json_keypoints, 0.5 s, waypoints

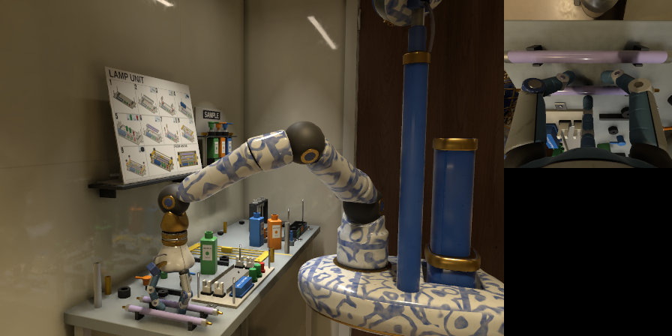R 456 349 26, 0 0 -100, 87 -50 0, 45, tips 0 -31 147, 27 15 147, -26 15 146. Base. Camera -36 1140 430, 35 -93 -8, -94 -35 0
{"arm": {"points": [456.0, 348.5, 146.1, 427.9, 364.9, 26.1, 484.4, 332.2, 26.1], "thumb": [0.0, -30.6, 146.9], "index": [26.7, 15.3, 146.8], "middle": [-26.4, 15.3, 146.4]}, "base": [0.0, 0.0, 0.000]}

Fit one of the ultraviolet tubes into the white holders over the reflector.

{"arm": {"points": [456.0, 348.7, 146.1, 433.6, 361.7, 26.1, 478.6, 335.8, 26.1], "thumb": [0.0, -21.5, 146.9], "index": [19.8, 11.4, 146.8], "middle": [-21.1, 12.6, 146.5]}}
